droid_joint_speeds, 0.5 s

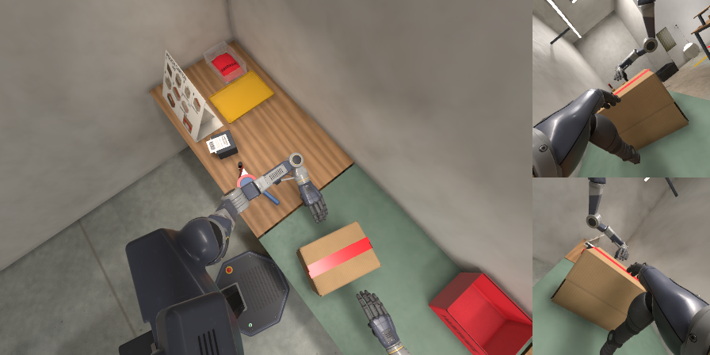R joints 41 37 -27 53 86 -108 -100, 469 -211 189, 0 59 -81, 0 81 59, 96, tips 15 -32 111, 21 125 112, 4 125 113, -13 126 109, -29 121 89. L joints 50 41 -48 53 100 -100 -99, 470 205 190, 0 -59 -81, -1 81 -59, 96, tips 15 12 123, 21 -106 124, 4 -107 125, -12 -107 121, -28 -105 102. Torso joints 702. Base. Camera 238 72 1266, 10 32 -94, 91 -42 -4

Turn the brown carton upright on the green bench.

[-0.28, 0.07, 0.08, -0.89, 0.14, 0.10, -0.68, 0.00, 0.001, 0.012, 0.008, 0.002, -0.023, 0.016, 0.000, -0.023, 0.014, 0.000, -0.022, 0.013, -0.001, -0.020, 0.015, -0.46, 0.00, 0.15, -0.88, 0.20, 0.00, -0.69, 0.00, 0.000, 0.000, 0.000, 0.000, 0.000, 0.000, 0.000, 0.000, 0.000, 0.000, 0.000, 0.000, 0.000, 0.000, 0.000, 0.000, 0.000, 0.000, 0.000]
